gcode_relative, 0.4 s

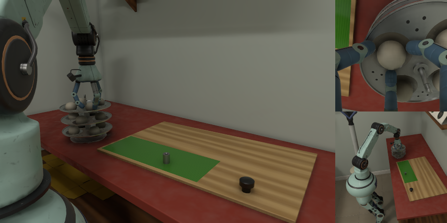R 406 436 149, 0 0 -100, 15 99 0, 47, tips 0 -32 146, 27 15 146, -27 15 146. Base. Camera -78 -383 362, 72 64 -26, 66 -75 -1

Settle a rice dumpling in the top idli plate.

G91 G1 X-0.7 Y0.4 Z48.3 A0.0 B0.0 C0.0 S51.5
M100 (thumb) 0.0 -0.7 -0.9
